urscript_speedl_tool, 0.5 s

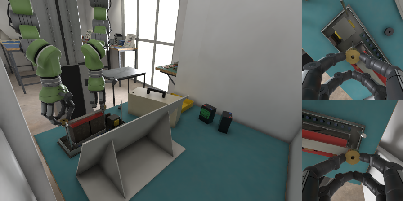R -342 353 487, -1 100 0, -42 0 -91, 20, tips 18 -17 145, 18 19 145, -18 5 141, -18 -4 141. L -228 352 613, 0 100 0, 17 0 -99, 20, tips 18 18 146, 18 -18 146, -18 -6 142, -18 5 142. Base. Camera 494, 3 45 89, 100 -7 0

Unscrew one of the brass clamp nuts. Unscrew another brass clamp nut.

speedl(in_tool([0.000, 0.002, -0.001, 0.00, 0.00, -0.09]), a=5) # right
rq_move(245) # right
set_thumb([0.000, -0.032, 0.021]) # right
set_index([0.000, 0.041, 0.035]) # right
set_middle([0.000, 0.027, 0.022]) # right
set_ring([0.000, -0.030, 0.025]) # right
speedl(in_tool([0.001, 0.002, -0.001, -0.01, 0.01, -0.10]), a=5) # left
rq_move(243) # left
set_thumb([-0.001, 0.027, 0.014]) # left
set_index([0.000, -0.035, 0.021]) # left
set_middle([0.000, -0.021, 0.013]) # left
set_ring([0.000, 0.022, 0.014]) # left
set_base([0.000, 0.000, 0.000])
